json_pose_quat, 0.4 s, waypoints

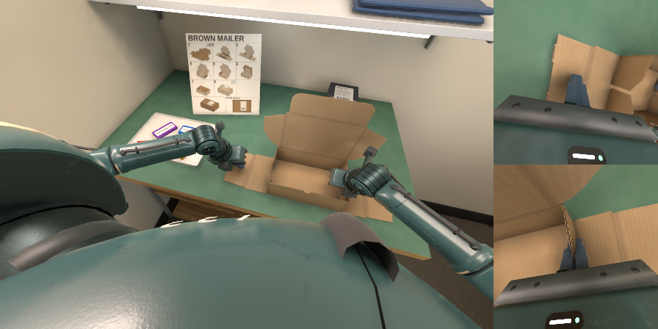R 530 -112 18, 52 6 -85, 13 -99 1, 2. L 456 214 22, 42 -26 -87, 14 -93 34, 0. Base. Head 24 53. Camera 93 30 569, 55 24 -80, 41 -91 0
{"right": {"position": [0.530, -0.112, 0.018], "rotation": [0.015, -0.960, -0.065, -0.273], "gripper": 0.002}, "left": {"position": [0.456, 0.214, 0.022], "rotation": [0.155, 0.962, 0.104, 0.200], "gripper": 0.000}, "base": [0.000, 0.000, 0.000], "head": [0.421, 0.932]}

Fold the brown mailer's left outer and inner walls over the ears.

{"right": {"position": [0.525, -0.107, -0.002], "rotation": [0.017, -0.962, -0.069, -0.263], "gripper": 0.000}, "left": {"position": [0.457, 0.217, 0.020], "rotation": [0.154, 0.962, 0.105, 0.198]}}
